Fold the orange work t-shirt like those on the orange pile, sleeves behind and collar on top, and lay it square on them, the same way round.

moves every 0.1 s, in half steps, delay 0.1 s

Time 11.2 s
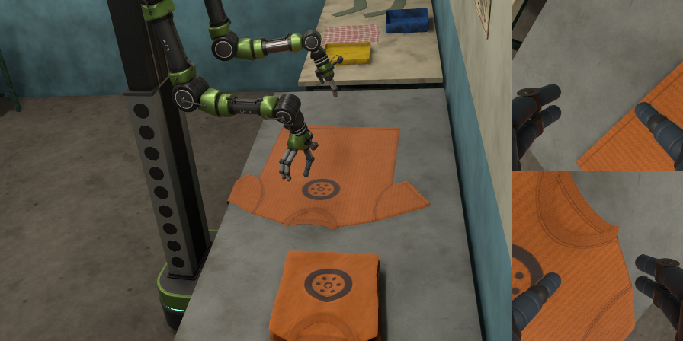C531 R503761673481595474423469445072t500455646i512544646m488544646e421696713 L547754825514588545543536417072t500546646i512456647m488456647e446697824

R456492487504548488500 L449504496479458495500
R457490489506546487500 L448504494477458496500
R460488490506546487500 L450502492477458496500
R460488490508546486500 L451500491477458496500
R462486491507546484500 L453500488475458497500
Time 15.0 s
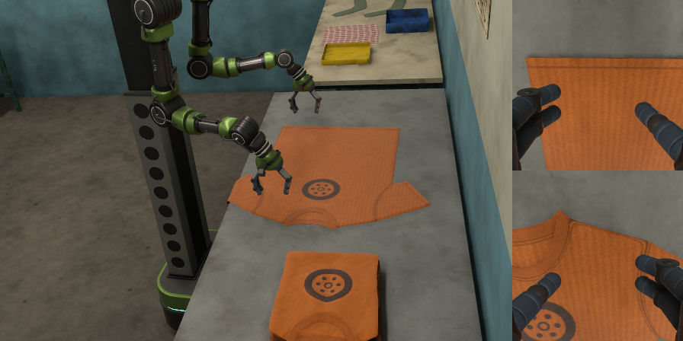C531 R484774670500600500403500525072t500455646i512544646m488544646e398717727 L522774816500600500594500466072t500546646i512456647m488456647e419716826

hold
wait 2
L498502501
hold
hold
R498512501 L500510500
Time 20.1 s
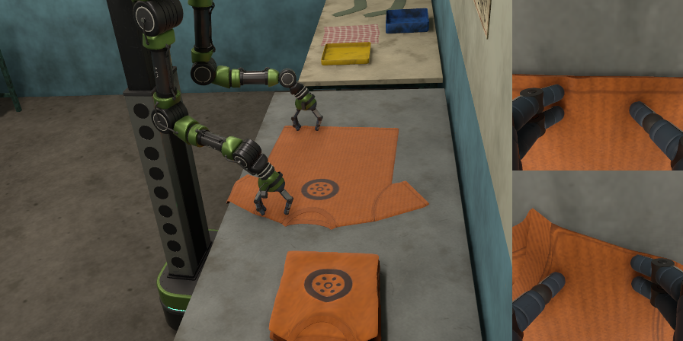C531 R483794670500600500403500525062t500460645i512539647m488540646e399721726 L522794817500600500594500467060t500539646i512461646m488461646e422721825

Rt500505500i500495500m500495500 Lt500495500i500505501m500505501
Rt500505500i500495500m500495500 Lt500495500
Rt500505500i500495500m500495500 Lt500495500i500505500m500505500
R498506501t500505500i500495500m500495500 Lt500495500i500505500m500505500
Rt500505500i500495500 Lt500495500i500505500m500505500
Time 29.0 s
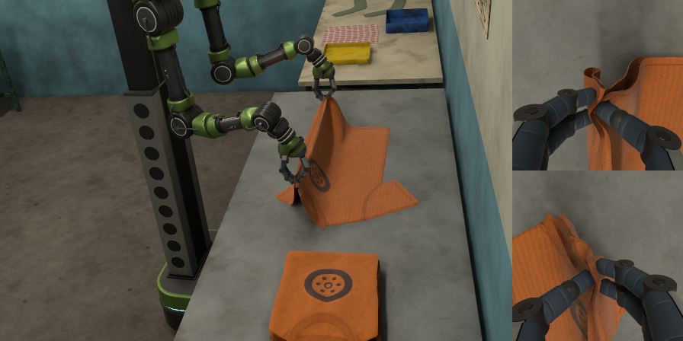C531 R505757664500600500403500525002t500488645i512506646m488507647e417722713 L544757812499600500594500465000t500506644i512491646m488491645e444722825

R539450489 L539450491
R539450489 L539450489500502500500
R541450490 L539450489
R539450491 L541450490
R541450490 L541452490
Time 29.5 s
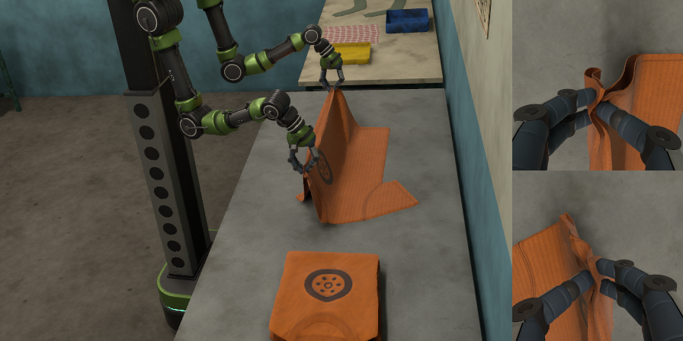C531 R513747662500600500403500525002t500488645i512506646m488507647e426720708 L552747810499600500593500464000t500506644i512491646m488491645e455720824

R541452490 L543452490
R541454490 L541454490
R539456491 L539456491500502500500
R537460490 L535460491
R529468493 L529468493
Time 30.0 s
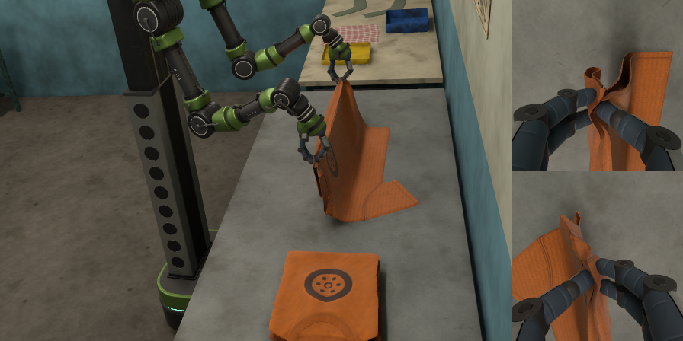C531 R521738660500600500403500525002t500488645i512506646m488507647e436717703 L561738808499600500593501464000t500506644i512491646m488491645e466718822

R521476494 L521476494
R512486497 L514486497
hold
hold
L498500501
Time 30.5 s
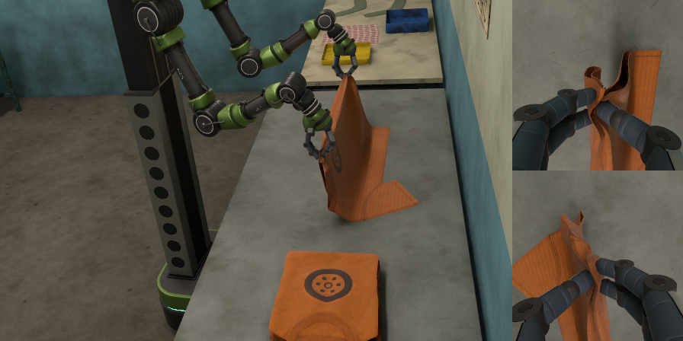C531 R524735659500600500403500525002t500488645i512506646m488507647e439715702 L564735807499600500593501463000t500506644i512491646m488491645e470716822

hold
hold
hold
hold
hold
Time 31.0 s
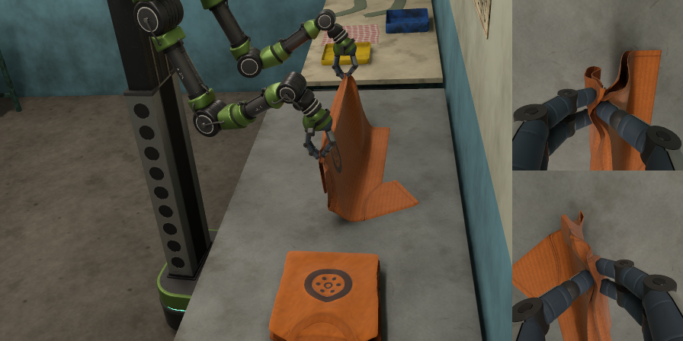C531 R524735659500600500403500525002t500488645i512506646m488507647e439715702 L564735807499600500593501463000t500506644i512491646m488491645e470716822

hold
hold
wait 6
R498502501e496490501 L498502501e494490500
Re493482505 Le490482502
Re490472506 Le486472501
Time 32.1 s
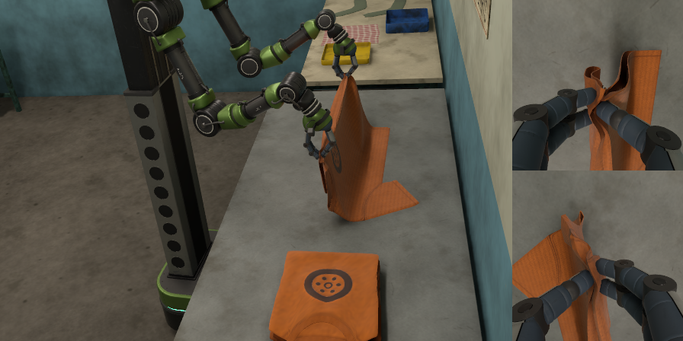C531 R524735659500600500403500525002t500488645i512506646m488507647e439714702 L564735807499600500593501463000t500506644i512491646m488491645e470715822

Re488466507 Le484466502
Re486462508 Le484462502
R497502499e486456508 Le481456501
Re484452508 Le481452501
Re486450508 Le481450501
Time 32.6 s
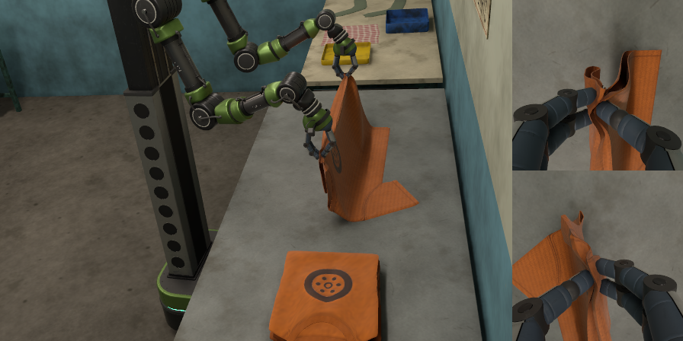C531 R524735659500600500403500525002t500488645i512506646m488507647e436707703 L564735807499600500593501463000t500506644i512491646m488491645e467708822

Re486450508 Le484450502
Re488450507 Le484450502
R498500501e490452506 Le486452501
Re491456506 Le487456501
Re493462505 L498500501e490462502
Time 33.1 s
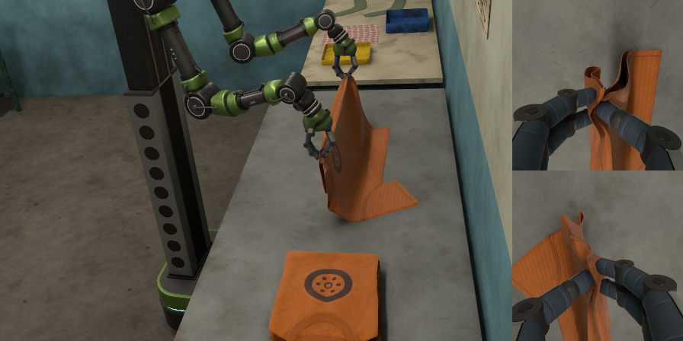C531 R524735659500600500403500525002t500488645i512506646m488507647e434697705 L564735807499600500593501463000t500506644i512491646m488491645e464698822

Re495470504 Le494470500
R498498501 L498498501
hold
hold
hold
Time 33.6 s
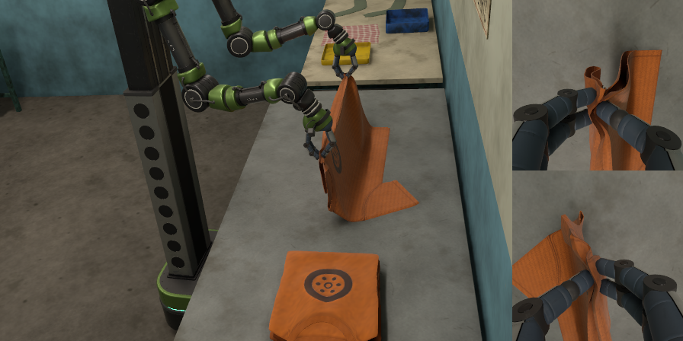C531 R525735659500600500403500525002t500488645i512506646m488507647e433693705 L564735807499600500593501463000t500506644i512491646m488491645e463694822

hold
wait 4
R497492499 L499492503
R496484500 L499482503
R496472500 L497472503501500497500
R494468500 L496468501
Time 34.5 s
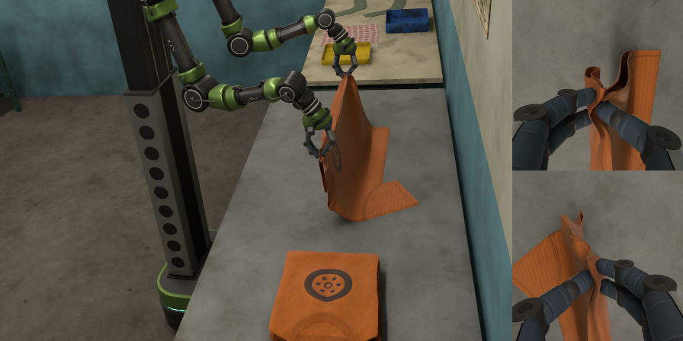C531 R524733659500600500403500525002t500488645i512506646m488507647e433693705 L564733807500600500593500463000t500506644i512491646m488491645e463694822

R494474500 L493474503
R489486500 L491488504
R482510503 L481510507
R472532506 L473534508
R465548509497500499500 L465548509
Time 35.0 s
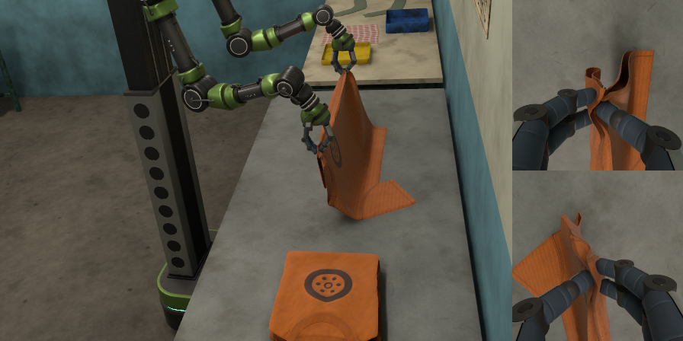C531 R522731659500600500403500525002t500488645i512506646m488507647e432694706 L562731808500600500593500463000t500506644i512491646m488491645e461695823

R459554510 L461554509499500498500
R459552510 L459552510
R459550510499500498500 L459550512499500496500
R459548510 L459548512
R459546510500500496500 L459546512500500496500
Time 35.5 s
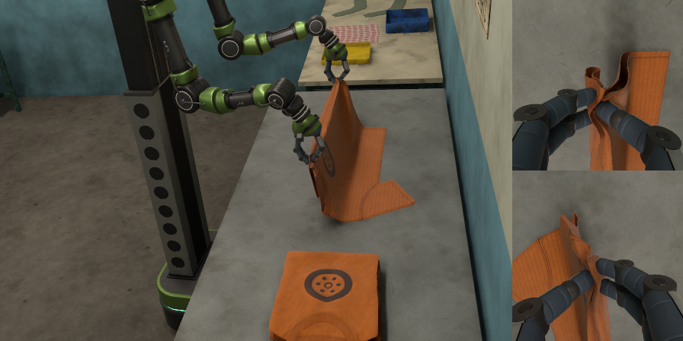C531 R515741661501600499403501525002t500488645i512506646m488507647e423696710 L554741809501600500593498463000t500506644i512491646m488491645e452696824

R457546510 L458544512
R457544510499500496500 L458544512499500496500
R457544510499500496500 L458544512499500496500
R457544510499500496500 L457544510
R457544510499500496500 L455544511499500496500
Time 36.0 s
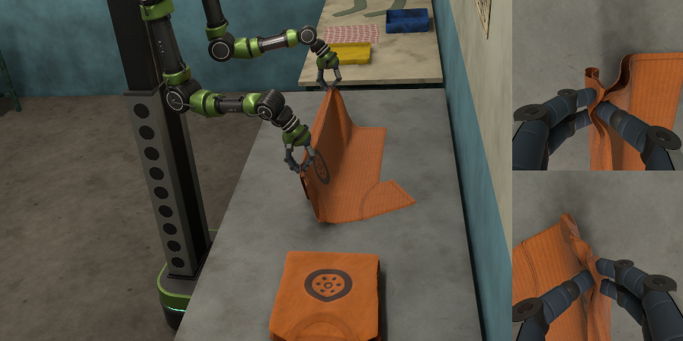C531 R507750663503600499403503525002t500488645i512506646m488507647e415697715 L547750812504600499593496463000t500506644i512491646m488491645e442697825

R457544510499500496500 L455544511
R455544511499500496500 L456544513500500496500
R455544511 L456544513
R457544510499500496500 L458544512500500496500
R457544510 L458544512
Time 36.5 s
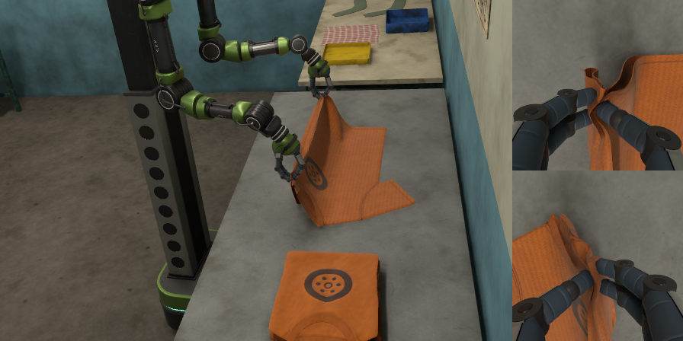C531 R498759666505600498403506525002t500488645i512506646m488507647e407697720 L538759814506600499593494463000t500506644i512491646m488491645e433697825

R457544510499502496500 L457544510499500496500
R455544511499502496500 L457544510499500496500
R455544511498500494500 L455544511498500494500
R455544511498500494500 L455544511498500494500
R457544510497500493500 L456544513499500492500
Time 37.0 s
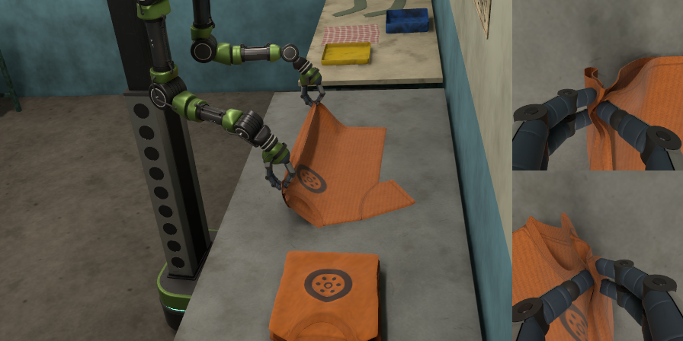C531 R490767668508600497404509525002t500488645i512506646m488507647e401697725 L530767816509600498593491463000t500506644i512491646m488491645e424696825

R457544510499500492500 L458544512499500492500
R457544510499500492500 L458544512499500492500
R457544510499500492500 L457546510499500492500
R457544510497500493500 L457544510499500492500
R457544510497500493500 L455546511497500493500
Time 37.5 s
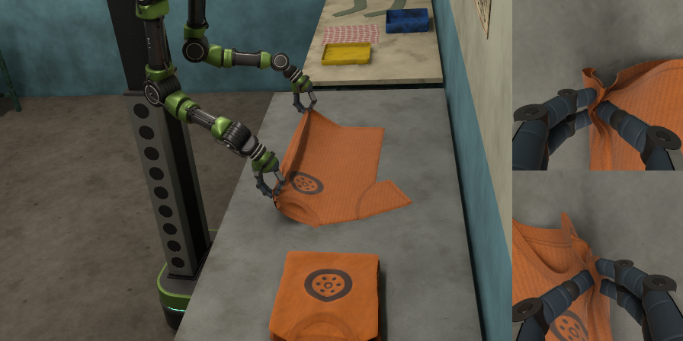C531 R482776670514599496404514525002t500488645i512506646m488507647e396696730 L522776818514599497592486463000t500506644i512491646m488491645e416695824

R455544511497500493500 L458544512497500493500
R457544510497500493500 L456544513497500493500
R455544511497500493500 L458544512499500492500
R457544510497500493500 L457544510499498492500
R459542510497500493500 L459542510499498492500
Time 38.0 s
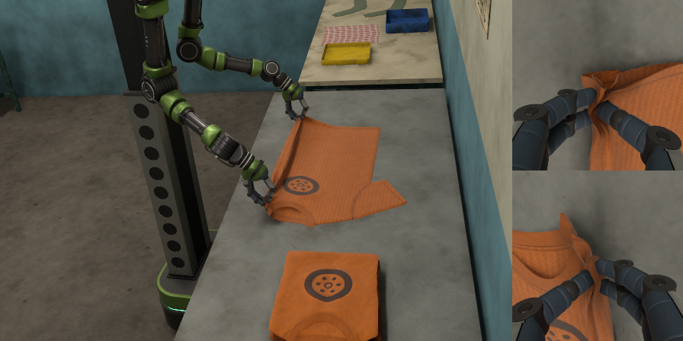C531 R474784672519598495405519525002t500488645i512506646m488507647e393695735 L513784820519598495591480463000t500506644i512491646m488491645e411693822

R462538508499502492500 L461538511
R466534507 L466534511500500494500
R472528506498500494500 L471528509
R478522504 L479522506499500496500
R483518505 L484518504499500496500
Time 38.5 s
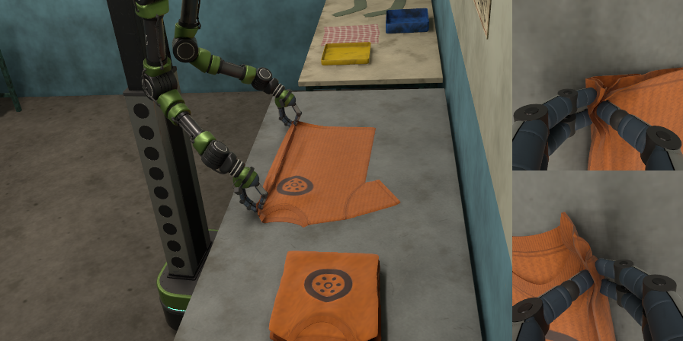C531 R467790674523597493406524525002t500488645i512506646m488507647e393694738 L507790822523597495590477464000t500506644i512491646m488491645e408692820

R490512502499500498500 L490512502
hold
hold
R498502501
hold
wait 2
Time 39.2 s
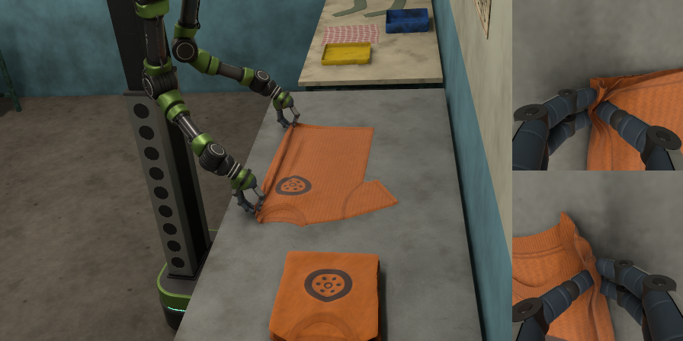C531 R466792674524597493406524525002t500488645i512506646m488507647e393694739 L506792822524597494590475464000t500506644i512491646m488491645e407692819

hold
Ri500483491 Lt500478487i500518491m500515493
Rt500513493i500494496m500492495 Lt500490494i500507496m500505497
Rt500491499i500515500m500514500 Lt500514500i500487500m500486501
Rt500475500i500528500m500527500 Lt500525502i500474501m500473502
Rt500472501i500527501m500527501 Lt500532502i500471501m500473502
Ri500522500m500522500 Lt500525500i500479500m500480500
Rt500492500i500511500m500511500 Lt500513500i500491500m500492500
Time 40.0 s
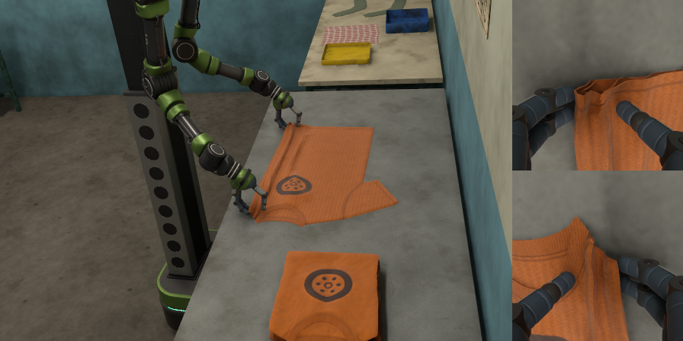C531 R466792674524597493406524525053t500463645i512533647m488533647e393694739 L506792822524597494590475464053t500535646i512465647m488466647e408692819

R500502500 Lt500504500m500495500
hold
Rm500502500 Lt500499500m500496500
hold
R498502501501500502500m500503500 L496502501501500504500m500496500
R494502500502500506500 L494502502502500506500
R492502501503500507500 L493502503501500508500
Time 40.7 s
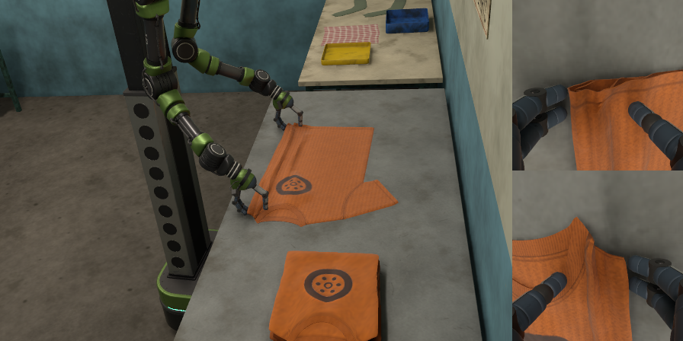C531 R466792674523597494406523525059t500461645i512537647m488537646e393694739 L505792822523597494590477464060t500539646i512462647m488462646e407692820

R492500501503500507500 L493502503501500508500
R494500502503500507500 L494500502502500510500
R494498502504500509500m500499500 L494498502502502510500m500500501
R493494503503500512500 L494492500503502512500m500502500
R490486502503500514500 L490486502503502514500
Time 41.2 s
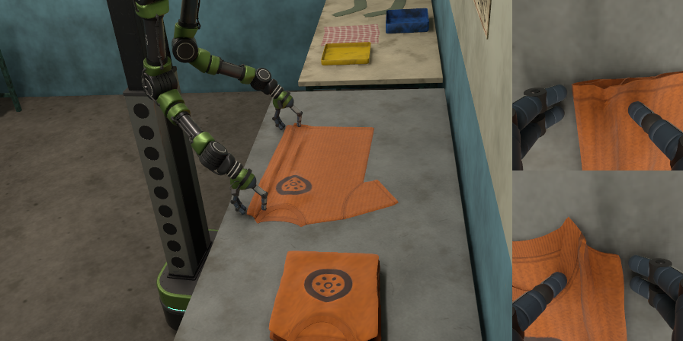C531 R464791674517599496405517525060t500461645i512538647m488538647e393694739 L504791823516599495591483463060t500539646i512462647m488460647e408692820

R491474504505500517500 L492474501505500517500
R494462500505500519500 L494464502505500519500
R500452500505500519500 L499454503505498519500
R504448499505500517500 L503450501505498517500
R507452497503500514500 L506452500503500514500
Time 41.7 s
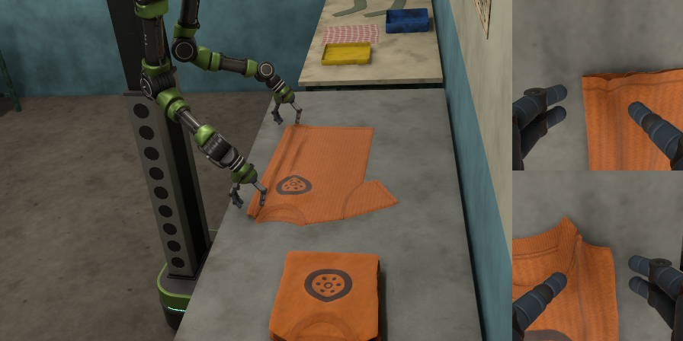C531 R463784675505600499403505525060t500461645i512538647m488538647e391694738 L503784823504600499593495463060t500539646i512462647m488462646e407692821

R509458496502500510500 L508458499504500509500
R513462495500500506500 L512464497502500506500
R516466496 L516466496501500504500
R524468495 L523468493
R529472493 L529470491
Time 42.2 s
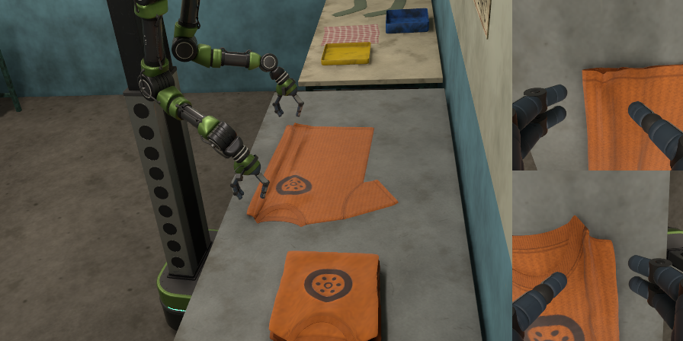C531 R466776674500600500403500525060t500461645i512538647m488538647e391694737 L505776822500600500593500463060t500539646i512462647m488462646e408692823

R538474492 L535474491
R541476490 L541476490
R549476487 L547478488
R552480486 L551480487
R559484486 L556484484
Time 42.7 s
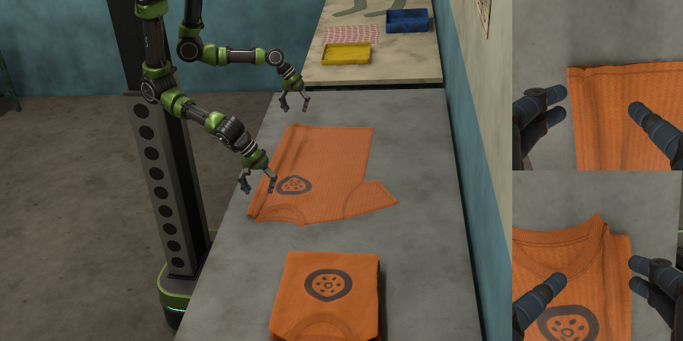C531 R474771672500600500403500525060t500461645i512538647m488538647e394695732 L513771820500600500593500463060t500539646i512462647m488462646e414694824

R559488486 L559486486
R555492487 L554490485
R545496489 L543494490
R529498493 L528498494
hold
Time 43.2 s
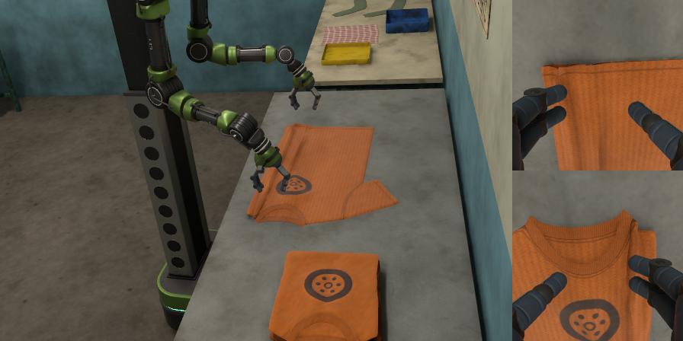C531 R484769669500600500403500525060t500461645i512538647m488538647e400697725 L523769818499600500593501463060t500539646i512462647m488462646e423696825

hold
hold
hold
R504502499 L504502499
R510502498 L509504496
R522504496 L521506494
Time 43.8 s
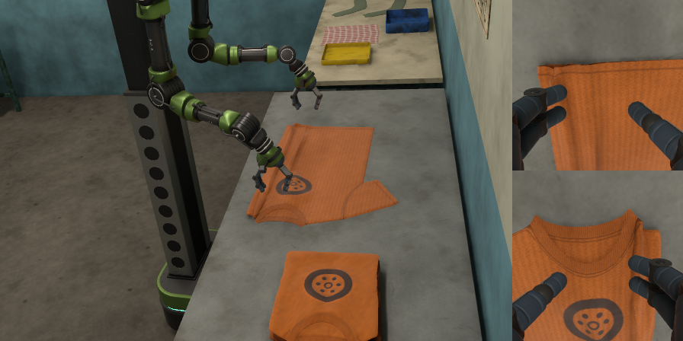C531 R485769669500600500403500525060t500461645i512538647m488538647e401697725 L524769817500600500593500463060t500539646i512462647m488462646e424696825

R532508494 L533508491
R545510489 L547510488500498500500
R555514487 L558512484
R565514485500498500500 L568514482
R573516484 L577516478500498500500
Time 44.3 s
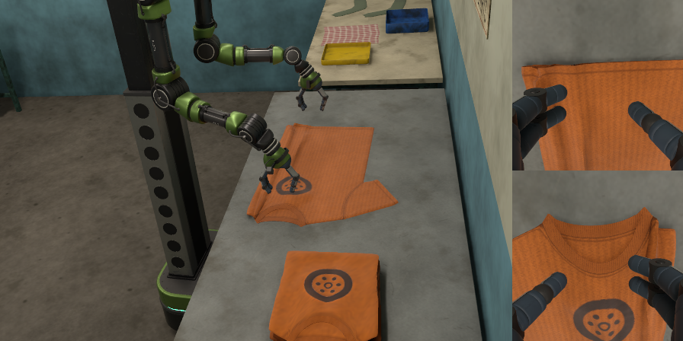C531 R493770667500600500403500525060t500461645i512538647m488538647e408697719 L532770815500600500593500464060t500539646i512462647m488462646e433697825

R577516483 L583516476
R581516481 L586516477499498498500
R581516483 L586516477499498498500
R581516483 L583516476
R575514484 L577514478499498498500
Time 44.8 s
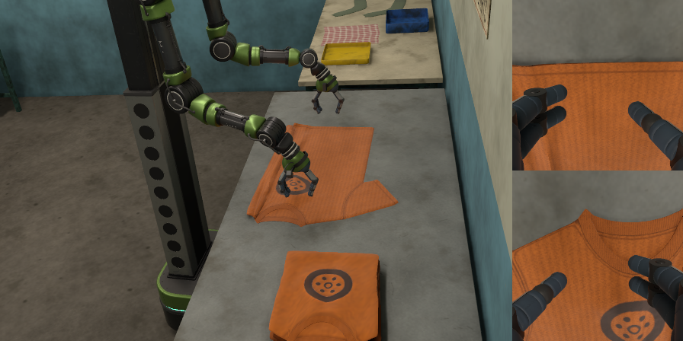C531 R508774664500600500403500525060t500461645i512538647m488538647e422696711 L549774811500600500594500465060t500539646i512462647m488462646e451697824

R569514484500498500500 L572514481
R559512486 L562512482499498498500
R549510489 L551510487500498500500
R536506492 L537506490
R524504495 L523504493
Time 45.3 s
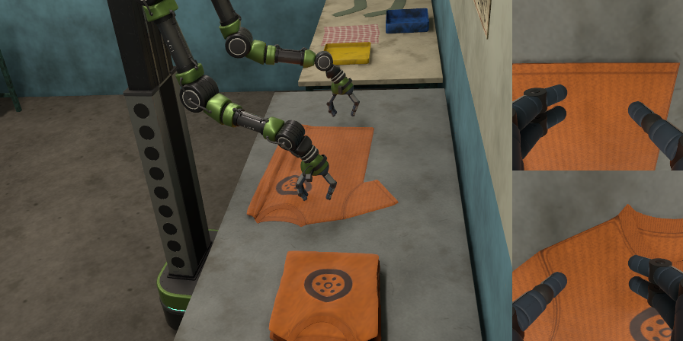C531 R521776661499600500403499524060t500461645i512538647m488538647e434693705 L562776807500600500594500466060t500539646i512462647m488462646e465694822

L514502497
hold
hold
hold
L498500501
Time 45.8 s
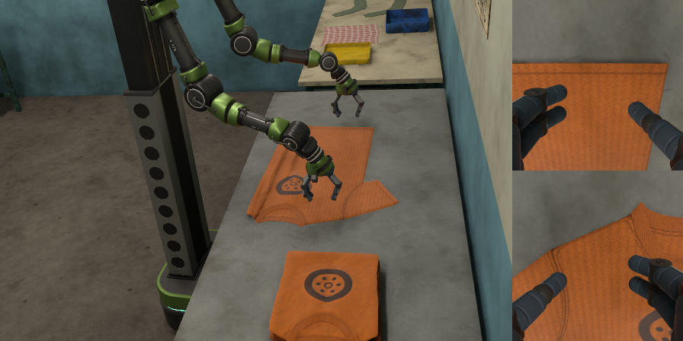C531 R524776660499600500403499524060t500461645i512538647m488538647e435692704 L564776806500600500594500466060t500539646i512462647m488462646e467693822

hold
R498506501 L498506501
R498518501e502512499 L498518501e500512500
R498536501e502530499 L498536501e500530500
R498554501e502546499 L498554501e502548499
R500566500e504554499 L498566501e502556499
R500566500e502558499 L498568501e502558499
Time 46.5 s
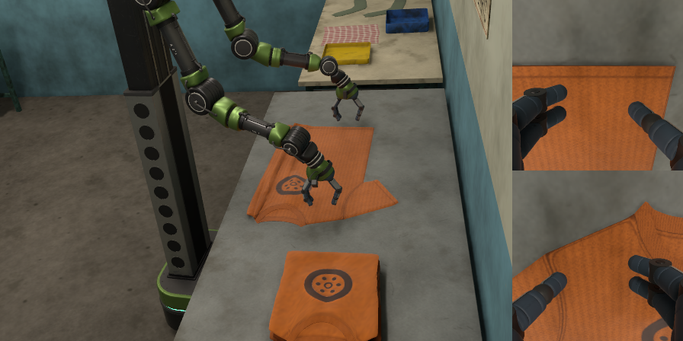C531 R524784660499600500403499524060t500461645i512538647m488538647e436698703 L564784806500600500594500466060t500539646i512462647m488462646e467699822

R498560501e500560500 L498560501e498560501
R498542501e494554502 L498542501e494554500
hold
hold
hold
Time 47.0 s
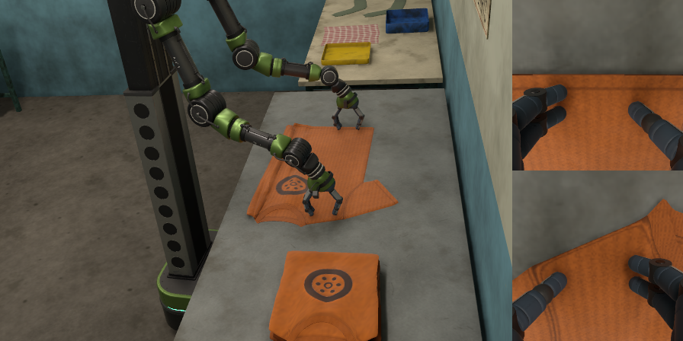C531 R524791660500600500403500524060t500461645i512538647m488538647e436707704 L564792806500600500594500466060t500539646i512462647m488462646e467708822

hold
hold
R498504501 L498504501
R498506501 L498506501
R498508501 L498508501
L498510501
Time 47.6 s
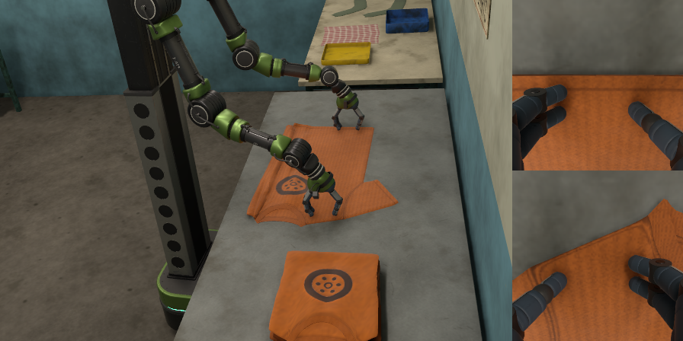C531 R524792660499600500403499524060t500461645i512538647m488538647e436707704 L564792806500600500594500466060t500539646i512462647m488462646e467708822

R498506501 L498510501
L497512499
R498504501 L497510499
L497510499
R498504501 L498510501
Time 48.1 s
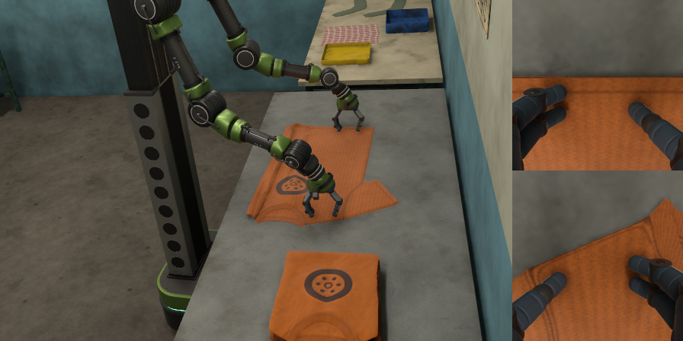C531 R524793660499600500403499524060t500461645i512538647m488538647e436707703 L565793806500600500594500466059t500539645i512462647m488462646e468707821

R500504500
R500506500
Li500501500m500501500
L496508500t500501500
R498506501 Lm500502500
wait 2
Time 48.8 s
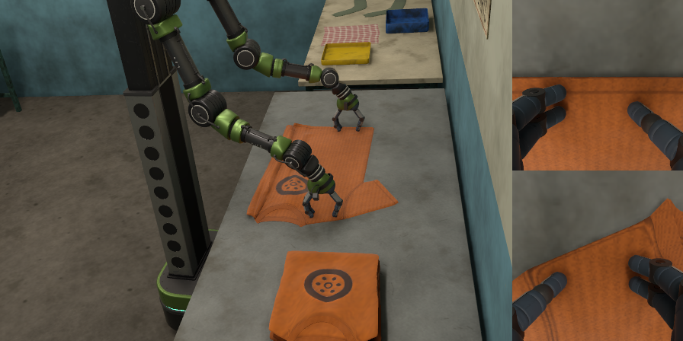C531 R524794660499600500403499524060t500461645i512538646m488538646e437707703 L565794806500600500594500466059t500538645i512462646m488462646e468707821

Li500501500
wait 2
Rt500505500i500495500m500495500 Lt500495500i500505500m500505500
hold
Rt500505500
R498506501t500505500i500495500m500495500 Lt500495500i500505500m500505500
Rt500505500i500495500m500495500 L496508501t500495500
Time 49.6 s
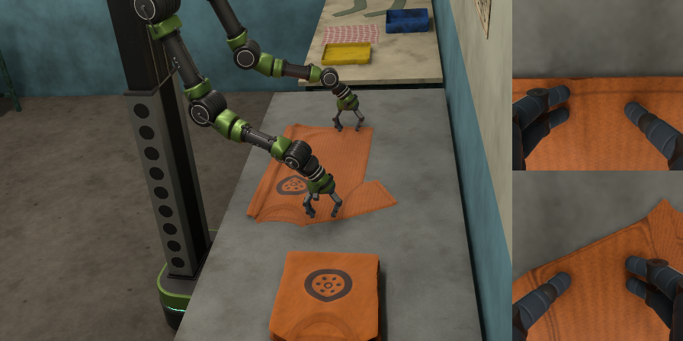C531 R524794660499600500403499524051t500466645i512534646m488534646e437707703 L565794806500600500594500466051t500534645i512466646m488466646e468707821

Rt500505500 Lt500495500i500504500m500505500
Rt500505500i500495500m500495500 Lt500495500i500504500m500504500
R498508501t500505500m500495500 Lt500495500i500504500m500504500
Rt500505500i500496500 Lt500495500i500504500m500504500
R498506501t500505500i500496500m500496500 L496510501t500495500i500504500m500504500
